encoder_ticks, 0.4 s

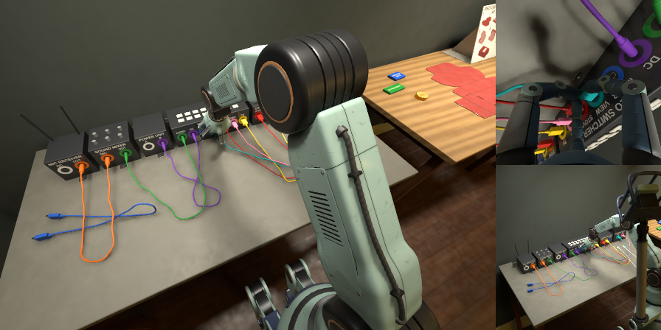R joints -6 28 88 -6 29 8, 621 60 45, 40 1 -92, 92 3 40, 16, tips 0 -8 128, 18 8 133, -19 8 133. Torso joints 166. Base. Camera 47 180 589, 56 -25 -79, -41 -91 0
1979,2371,3053,1983,2380,2142,16,0,-8,128,18,8,133,-19,8,133,166,0,0,2048

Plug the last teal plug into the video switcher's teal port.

1977,2337,3085,1983,2385,2144,30,0,-30,136,17,10,133,-17,10,133,166,0,0,2048
